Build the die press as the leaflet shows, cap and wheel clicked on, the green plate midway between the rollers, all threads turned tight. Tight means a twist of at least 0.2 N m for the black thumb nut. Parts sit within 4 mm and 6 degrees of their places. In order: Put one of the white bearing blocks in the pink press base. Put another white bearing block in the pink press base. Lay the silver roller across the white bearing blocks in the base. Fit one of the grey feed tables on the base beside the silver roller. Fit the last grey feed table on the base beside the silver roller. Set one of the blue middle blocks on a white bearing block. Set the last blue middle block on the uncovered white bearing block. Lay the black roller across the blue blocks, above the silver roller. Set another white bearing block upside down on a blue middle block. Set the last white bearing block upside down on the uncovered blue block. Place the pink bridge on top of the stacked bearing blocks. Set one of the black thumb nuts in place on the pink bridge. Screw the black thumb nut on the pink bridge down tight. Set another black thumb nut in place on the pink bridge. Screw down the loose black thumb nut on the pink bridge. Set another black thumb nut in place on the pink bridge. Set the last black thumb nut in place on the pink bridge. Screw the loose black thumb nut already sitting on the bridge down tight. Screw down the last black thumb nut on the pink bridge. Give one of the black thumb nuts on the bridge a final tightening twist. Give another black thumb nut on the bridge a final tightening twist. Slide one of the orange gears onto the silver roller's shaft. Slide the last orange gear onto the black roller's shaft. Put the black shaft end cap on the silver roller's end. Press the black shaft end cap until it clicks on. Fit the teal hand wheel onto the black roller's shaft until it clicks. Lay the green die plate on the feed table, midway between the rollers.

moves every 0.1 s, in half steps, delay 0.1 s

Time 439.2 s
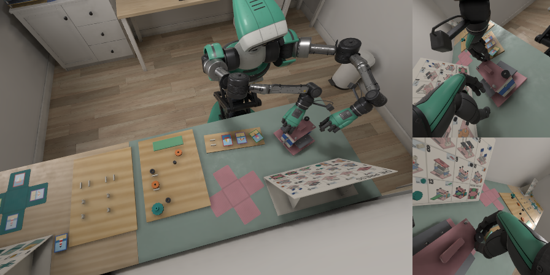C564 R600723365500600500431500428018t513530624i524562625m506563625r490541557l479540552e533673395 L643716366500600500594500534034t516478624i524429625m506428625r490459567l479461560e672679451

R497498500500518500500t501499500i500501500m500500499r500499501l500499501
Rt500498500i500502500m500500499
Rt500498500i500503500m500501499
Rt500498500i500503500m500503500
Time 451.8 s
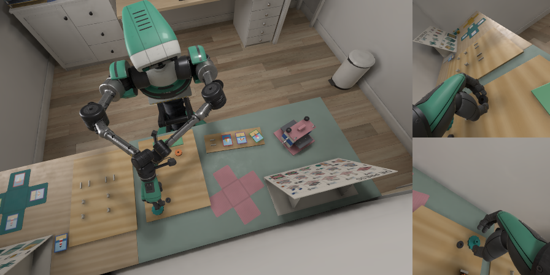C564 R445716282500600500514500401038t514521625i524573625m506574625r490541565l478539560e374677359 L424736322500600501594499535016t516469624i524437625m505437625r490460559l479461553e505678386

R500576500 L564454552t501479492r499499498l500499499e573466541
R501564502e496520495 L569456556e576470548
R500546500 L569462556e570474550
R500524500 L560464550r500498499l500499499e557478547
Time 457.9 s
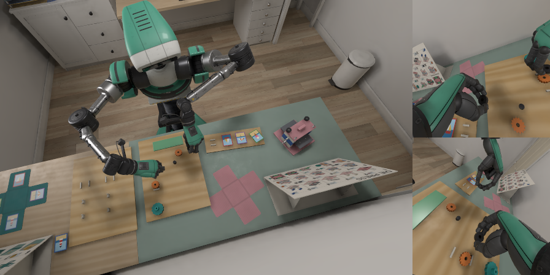C564 R434718312500600500598500521017t515531624i524563625m507564625r489543556l478542551e354690361 L475714338481598492444496583016t515469624i524438625m505438625r490457556l478458551e534655418

R489486526501462502500 L514496499506464495500
R491484524503462500500 L514494499505464496500
R491486524502464499500 L514496499506464498500
R491486524500464500500t502522492i498489496m499489495 L516496498506464498500e469488485
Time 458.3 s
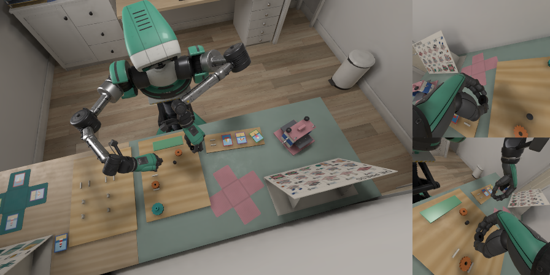C564 R432715317500600500588500547017t516531624i524563625m507564625r489543556l478542551e357689360 L478713338485598491423495564016t515469624i524438625m505438625r490457556l478458551e529652415

R491486524500464500500 L514496499506464495500t501478492e466488485
R491484524500464500500 L514494499506464495500e468492484
R491486524501464502500t503523492 L513496498506464498500e471496481
R492488523501466502500i498489497 L516496498506462498500e473496483
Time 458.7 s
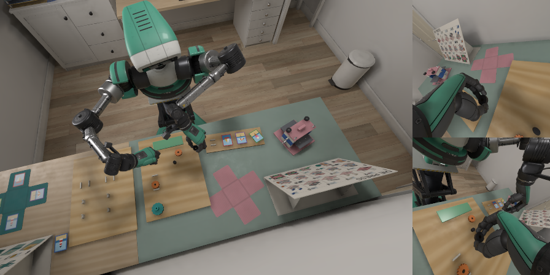C564 R429712322501600500572499569017t516531624i524562625m506564625r489543556l478542551e360689359 L482712338490599492409494541016t514469624i524438625m505438625r490457556l478458551e522650411

R495490516500476500500 L517496500505462496500
R496494511500484500500 L516496498505464496500
R498496507 L515496496505464496500
L516496498508464497500
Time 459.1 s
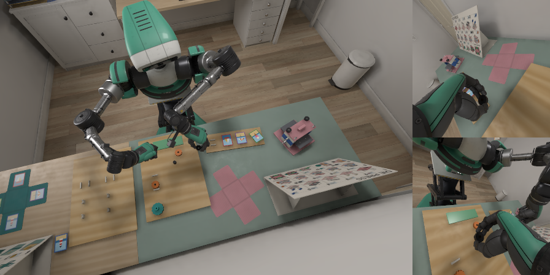C564 R428710326501600500557499582017t516531624i524563625m506564625r489543556l478542551e362688359 L485712337494600494401495513016t514469624i524438625m505438625r490457556l478458551e517650408

L516496498508464497500
L516496498505464496500
L514496499505466496500
L512496499505468496500e479508485
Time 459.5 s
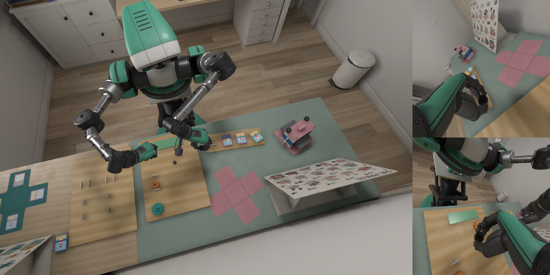C564 R428710326501600500557499582017t516531624i524563625m506564625r489543556l478542551e362688358 L489711337498600497401497486016t514469624i524438625m505438625r490457556l478458551e512652403

L510498500503476498500e482504489
L507498500502484499500
hold
hold
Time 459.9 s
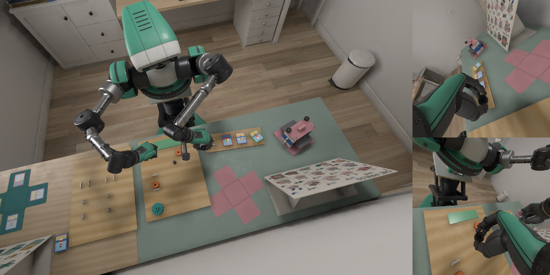C564 R428710326501600500557499582017t516531624i524563625m506564625r489543556l478542551e362688358 L491710336499600500405499468016t514469624i524438625m505438625r490457556l478458551e509653401

hold
B500502500
B500506500
B500513500
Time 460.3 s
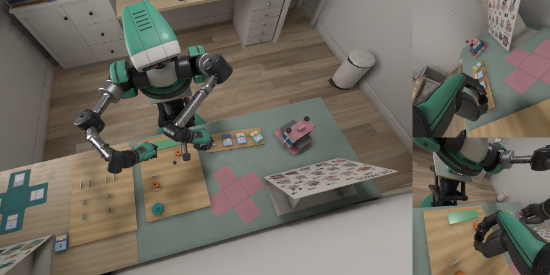C564 R428710326501600500557499582017t516531624i524563625m506564625r489543556l478542551e362688359 L492710336500600500406500467016t514469624i524438625m505438625r490457556l478458551e509653401

B500520500
B500526501
B500532501
Rt501523492m499489496 B500538501
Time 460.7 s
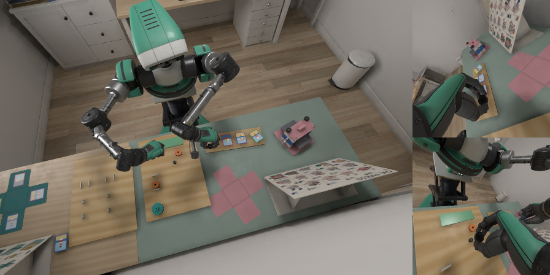C564 R438710329501600500557499582017t516531624i524563625m506564625r489543556l478542551e370688360 L501710339500600500406500467016t514469624i524438625m505438625r490457556l478458551e516653402

B500544500
B500549500
B500553501
B500557501
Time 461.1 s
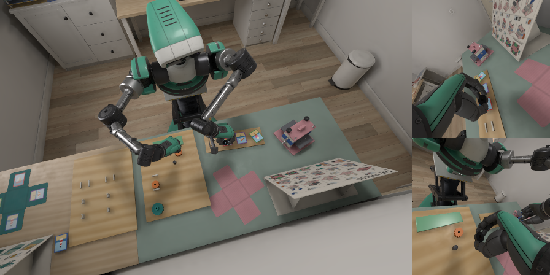C564 R457710333501600500557499582017t515532624i524563625m506564625r489543556l478542551e388688365 L520710344500600500406500467016t514469624i524438625m505438625r490457556l478458551e535653407

Lt502479492i498513495m501511495 B500561501
B500565501
B500567501
B500569501
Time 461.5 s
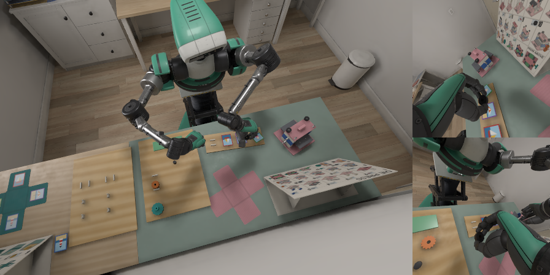C564 R483710340501600500556499583017t515532624i524563625m506564625r489543556l478542551e414688371 L547710350500600500406500467016t514470624i524439625m507438625r490457556l478458551e560653414

B500570501
B500570501
B501570501
B501570501
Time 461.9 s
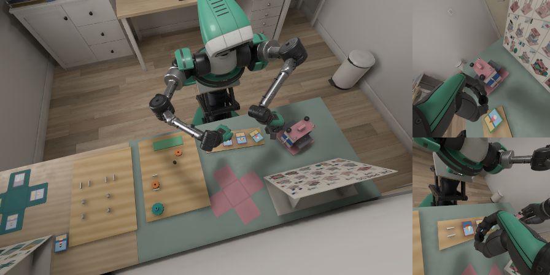C564 R513710347501600500556499583017t515532624i524563625m506564625r489543556l478542551e443688378 L577710358499600500406499466017t514470624i524439625m507438625r490457556l478458551e590653421

B500568501
B500566501
L498498501 B500563501
Lt503477493i497512496 B500560500
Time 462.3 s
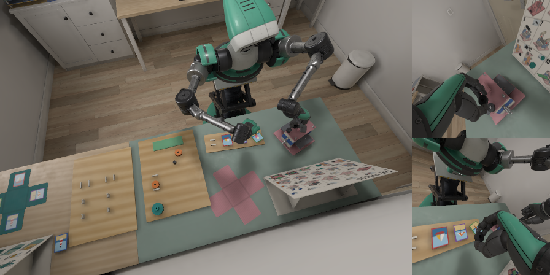C564 R542710354501600500556499583017t515532624i524563625m506564625r489543556l478542551e472688385 L606710365499600500406499466017t514470624i524439625m507438625r490457556l478458551e619653428

B500556500
B500552501
Rt503522492i498488496m500488495 B500547501
B500541501
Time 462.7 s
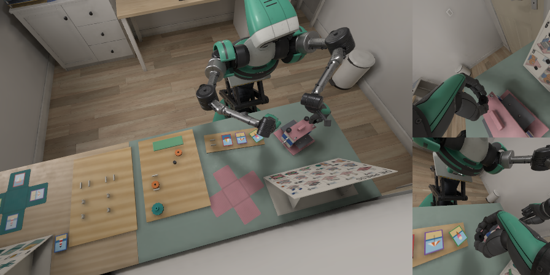C564 R566710360500600500556499583017t515532624i524563625m506564625r489543556l478542551e496688391 L629710371499600500406499466017t515470624i524438625m507438625r490457556l478458551e643653434

B500536500
B500530500
B500524500
B500517501
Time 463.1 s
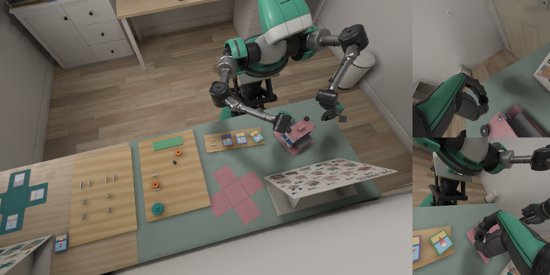C564 R580710364500600500556499583017t515532624i524563625m506564625r489543556l478542551e512688394 L643710375499600500406499466017t515470624i523438625m507438625r490457556l478458551e658653439

Lt503477491 B500510501
hold
hold
hold
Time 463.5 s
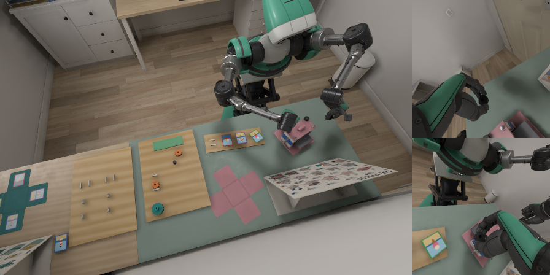C564 R584710365500600500556499583017t515532624i524563625m506564625r489543556l478542551e517688396 L647710376499600500406499466017t515470624i524438625m507438625r490457556l478458551e663653440

hold
hold
hold
hold
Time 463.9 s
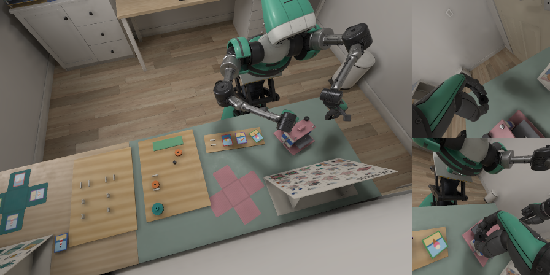C564 R584710364501600500556499583017t515532624i524563625m506564625r489543556l478542551e517688396 L647710376499600500406499466017t515470624i524438625m507438625r490457556l478458551e663653440

hold
R499518498 L478506494
R499536496 L456516488
R496528495 L439526481
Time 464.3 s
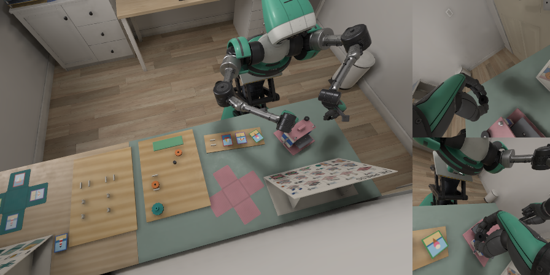C564 R584713364501600500556499583017t515532624i524563625m506564625r489543556l478542551e517689396 L644711375499600500406499466017t515470624i524438625m507438625r490457556l478458551e662654439

L432532478
L452528486
R501498502 L479520495
L497510500
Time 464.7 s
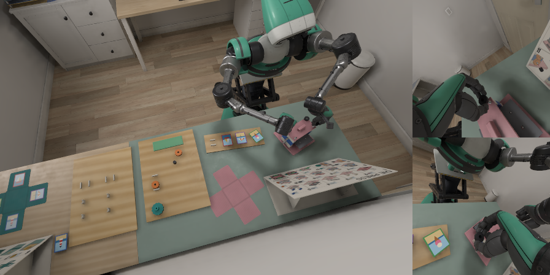C564 R583715363501600501556499583017t515532624i524563625m506564625r489543556l478542551e516691395 L632717371500600500406500465017t515470624i524438625m507438625r490457556l478458551e653659433

L501504502
hold
hold
hold
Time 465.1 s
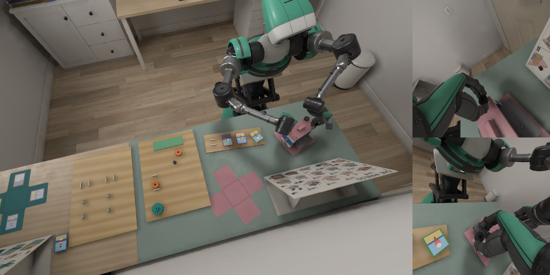C564 R583715364501600500556499583017t515532624i524563625m506564625r489543556l478542551e516691395 L632718371500600500406500465017t515470624i524438625m507438625r490457556l478458551e653659433

hold
L502500499
L502502499
L502504499501500502500
L502506499
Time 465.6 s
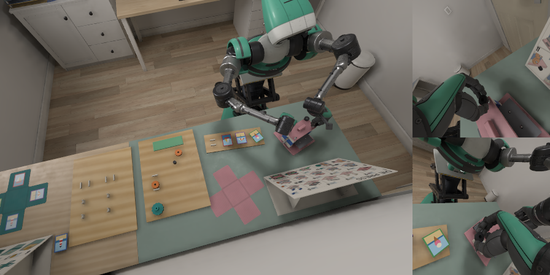C564 R583715364501600500556499583017t515532624i524563625m506564625r489543556l478542551e516691395 L633719371500600500406499466017t515470624i524438625m507438625r490457556l478458551e653660432

Rt504522492 L501506502
L501506502e496496501
L501508502
Rt502519494i498489497m500490496 L500510503
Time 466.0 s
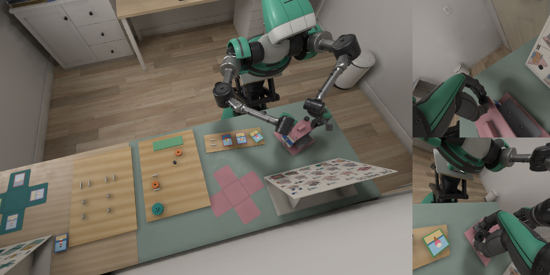C564 R583715364501600500556499583017t516531624i524563625m506563625r489543556l478542551e516691395 L633720371499600500406499465017t515470624i524438625m507438625r490457556l478458551e653660432

Rt502516495i498491497m500492497 L500510503
L500508500
L499504498
hold
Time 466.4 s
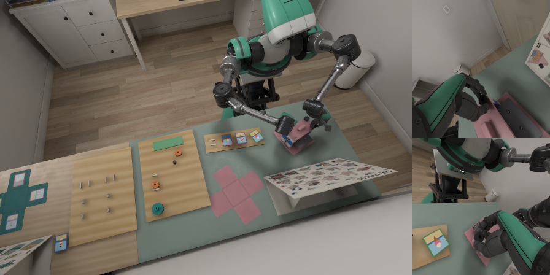C564 R583715364501600500556499583017t516531624i524563625m506563625r489543556l478542551e516691395 L633722371499600500406499465017t515470624i524438625m507438625r490457556l478458551e653660432

hold
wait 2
L499500498499546498500t502483495i498510497m499508497
L499500498499592498500t502487496i499508497m499506498
L500500500499612498500t502489497i499507498m500505498
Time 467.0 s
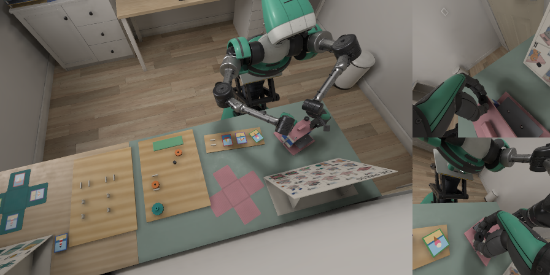C564 R583715364501600500556499583017t516531624i523563625m506563625r489543556l478542551e516691395 L633723371499600500405499469017t515469624i524438625m507437625r490457556l478458551e654659433

Rt501516495 L502500499500612500500t501491498i499506498
L500498497500610500500t500491498m500504499
L500498497500610500500
R500500500 L502500499500612500500i499505498
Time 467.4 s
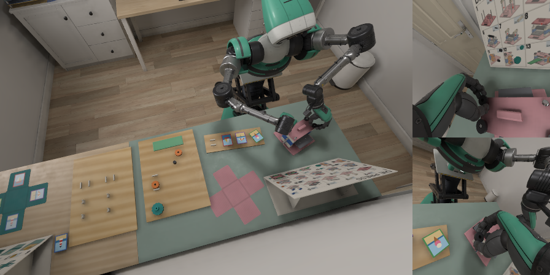C564 R583715364501600500556499583017t516531624i523563625m506563625r489543556l478542551e516691395 L633723371500600500417500556018t515471624i524438625m506438625r490457556l478458551e671655443

L502500499500610500500
L502500499500608500500t501490497i499504499m500502499e580542548
L503500498500606500500
L503500498500600500500t500490497
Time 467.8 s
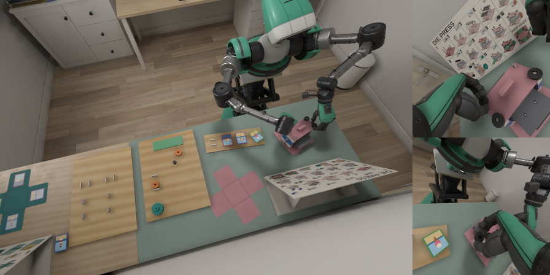C564 R583715364501600500556499583017t516531624i523563625m506563625r489543556l478542551e516691395 L633723371500600500486500599018t516471624i523438625m506438625r490457556l478458551e691662453

L503502498501594502500t499489497
L503502498501594502500t498488497i499506498m501503499e528576491
L502502496501598502500t498487497e515600469
Rt500516494 L503502498504602502500
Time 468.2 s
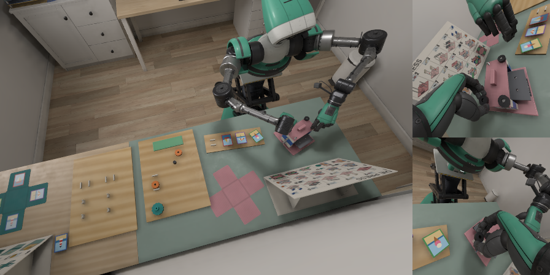C564 R583715364501600500556499583017t516531624i523563625m506563625r489543556l478542551e516691395 L633722371501600500555500583018t517471624i523438625m506438625r490457556l478458551e699675455

L503504498504606502500t497488497
L500504497504610502500t496490497i499507498
L499504498504612502500t496492497i499507498
L499504498504596502500t498495499i499504499m500502499e430510435
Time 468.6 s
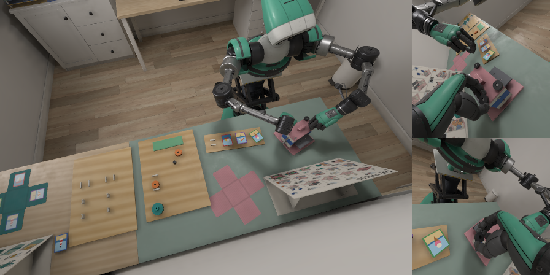C564 R583715364501600500556499583017t514531624i523562625m506564625r489543556l478542551e516691395 L633722371501600499598499520018t517470624i524436625m507437625r490457556l478458551e695689444

L499504498504556502500t500499500i500501500m500501500
L500502500503522500500t501501500i500499500m500499500
Lt500501500i500499500m500498500
Lt500502500i499498500m500498500
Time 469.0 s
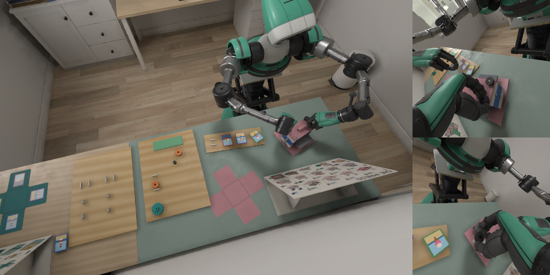C564 R583715364501600500556499583017t514531624i523562625m506564625r489543556l478542551e516691395 L633722371500600499597500475019t517471624i524435625m507437625r490457556l478458551e685690436

Lt500503500i499498500m500497500
Li499497500m500497500
Rt503517495i499492497m500491496 Lm500497500
Lt499501500i500499500r500501502l500501501
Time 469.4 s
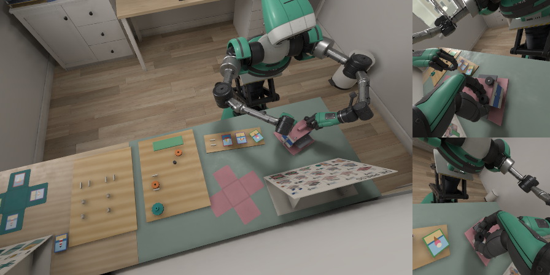C564 R583715364501600500556499583017t514531624i523562625m506564625r489543556l478542551e516691395 L633723370500600500597500474025t517473624i523432625m506434625r490457556l478458551e685690435

Lr500502504l500501504
Lt498501500m500499500r500504505l500501503
L498498501500496500500r500502506l501501505
L498498504500480500500r500500504
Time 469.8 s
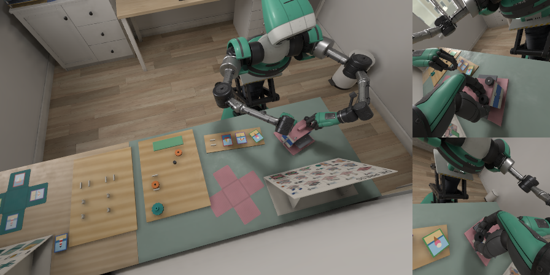C564 R583715364501600500556499583017t515530624i524562625m506563625r489543556l478542551e516691395 L633723371500600500597500474028t516474624i523431625m507432625r490459559l478460554e685690435

L498496504500462500500r500499503l500500503
L500498503500444500500r500500502l500500502
L500498500499424498500r500500502e551486552
L502500499499406498500
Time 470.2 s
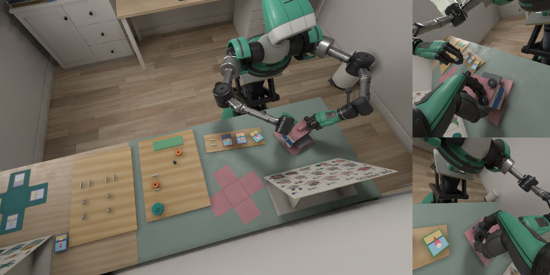C564 R583715364501600500556499583017t515530624i524562625m506563625r489543556l478542551e516691395 L633722371500600501600500500028t516475624i523431625m507432625r490459564l478460557e691690441

L502498499497396500500r500500501l501500501
L500498500498396501500r500500501e531460552
L500496500498400501500
L500498500498402501500l500501501
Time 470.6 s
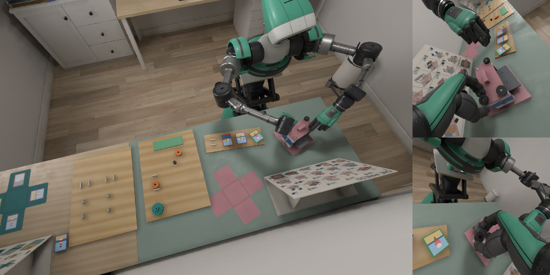C564 R583715364501600500556499583017t515530624i524562625m506563625r489543556l478542551e516691395 L633723371500600500574499567028t516475624i523431625m507431625r490460565l479460559e700684452

L500498500500402500500
L499498498500398500500
L497498500499392498500e453448467
L497500500499388498500
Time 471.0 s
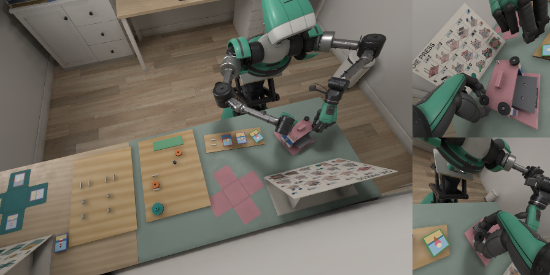C564 R583715364501600500556499583017t515530624i524562625m506563625r489543556l478542551e516691395 L633722371500600501520499598028t516475624i523431625m507431625r490460566l479461560e698675453

L499498498500386500500e423460443
L500500500500386500500
L498500501502386499500e409480441
L498502501503388498500e404486444
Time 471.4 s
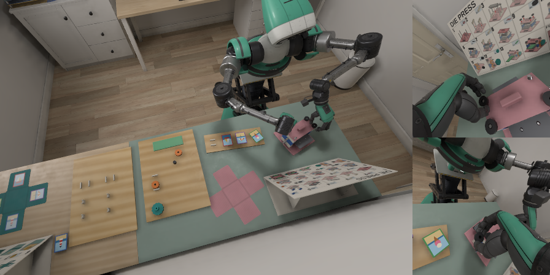C564 R583715364501600500556499583017t515530624i524562625m506563625r489543556l478542551e516691395 L633723371499600499442500581028t516475624i523431625m507431625r490460566l479461560e684667443

L498500501502388499500t500499500i500501500m500501500e403488453
L498500504502386499500t500495500i500505500m500505500e409498461
L498500504502388499500e412502468
L497500502502426499500i500505500m500504500e435496483
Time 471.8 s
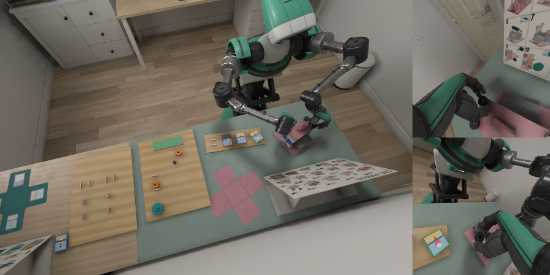C564 R583715364501600500556499583017t515530624i524562625m506563625r489543556l478542551e516691395 L633723371500600499400500500026t515474624i523433626m507433625r490460566l479461560e664664433

L497496500500478500500t500495499i500502499m500501499
L500498500500534500500t501485496i499506498m499506497r500500497l500499498e513478518
L501498502500580500500t502477491i499511496m499511495l501500497
L501498502500604500500t502479493i499510497r500500497l501499497
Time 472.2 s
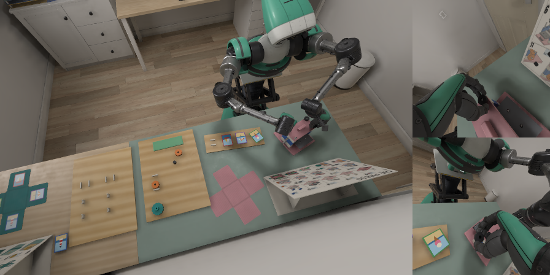C564 R583715364501600501556499583017t515530624i524562625m506563625r489543556l478542551e516691395 L633723370500600500402500479019t515470624i523437625m506435625r490460565l479461559e657662432

L503498500500610500500t501481493i499508497m500509496r500500497l501499497
L503496500500612500500r500500497
L503496500500610500500t500483494i499507498m500507497r500500497l500500498
L504496499500610500500i499506498r500500497l500500498e590518555
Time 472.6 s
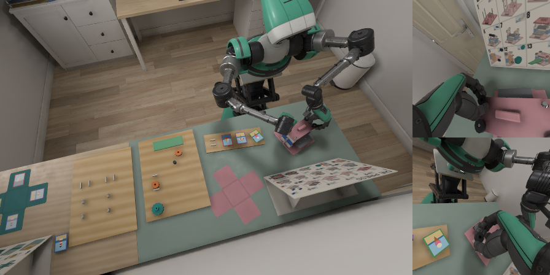C564 R583715364501600500556499583017t515530624i524562625m506563625r489543556l478542551e516691395 L633723371500600500416500554016t516469624i523438624m506437624r490460561l479460555e673659441

L504496499500610500500t500483494l500500498
L504496499500612500500m500506498r500499497l500499498e582540554
L506496498498612501500t500483494l500499498
L506496498498606501500
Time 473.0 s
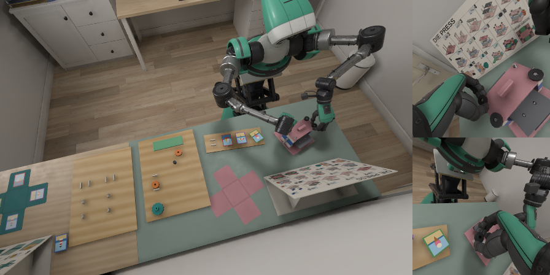C564 R583715364501600500556499583017t515530624i524562625m506563625r489543556l478542551e516691395 L632723371500600502482498598017t516469624i524438624m506437624r490459558l479460553e691664452

L505496496498600501500e539552519
L502496496498598501500t498484494r499499499l500499499
L502496496500598503500e512586476
L502498496500600503500
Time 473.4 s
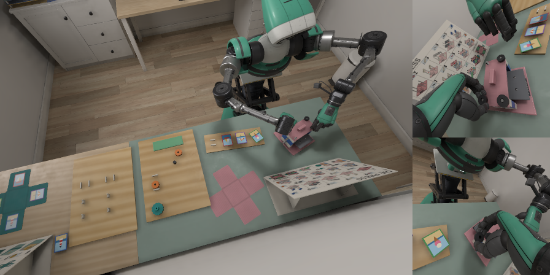C564 R583715364501600500556499583017t515530624i524562625m506563625r489543556l478542551e516691395 L632723372501600501555499584017t517469624i524438625m506436625r490459557l478459551e700675455

L503498498500606503500
Ri499493498 L500498497501610502500
L499498498501610502500
L497498500500598503500t499489497i499504499m500505498r500499500
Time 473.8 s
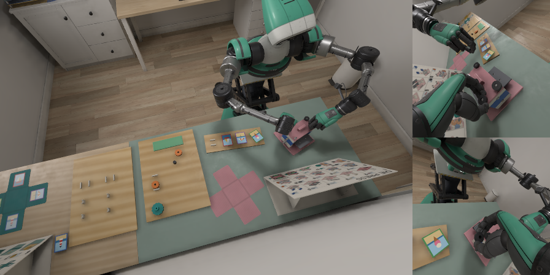C564 R583715364501600500556499583017t515530624i524562625m506563625r489543556l478542551e516691395 L633723372501600500598499522017t517469623i524437625m506436625r490458556l478458551e695689445

L497498500501562502500t500497500i500501500m500501500r500499500
L497498500501526502500t500501500i500499500m500499500r500501500
Lt500501500i500498500m500498500r500501500
L498498501t499501499i500498500m500497500
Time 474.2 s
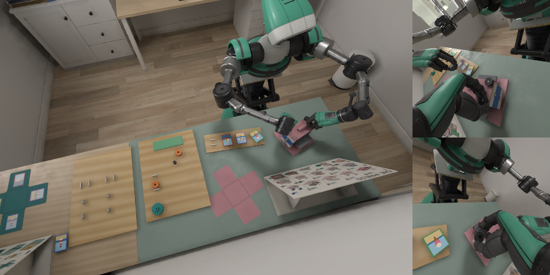C564 R583715364501600500556499583017t515530624i524562625m506563625r489543556l478542551e516691395 L633723371500600500597500475019t517471624i524437625m506436625r490458556l478458551e686691436

Lt499501499i500498500e498492501
Lm500498500
hold
Lt499499500
